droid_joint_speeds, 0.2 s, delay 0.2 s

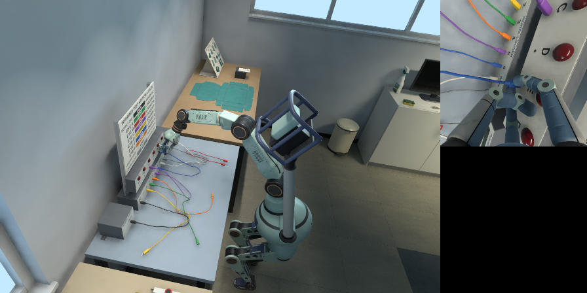R joints 18 23 72 35 57 -26, 642 -79 162, 44 32 -84, 90 -18 40, 17, tips 0 27 105, 10 1 143, -13 1 144. Torso joints 104. Base. Camera 212 1174 1236, 6 -79 -61, -98 -16 10

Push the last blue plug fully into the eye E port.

[0.00, 0.00, 0.00, 0.00, 0.00, 0.00, 0.99, 0.000, 0.000, 0.000, 0.000, 0.000, 0.000, 0.000, 0.000, 0.000, 0.000, 0.000, 0.000, 0.00]
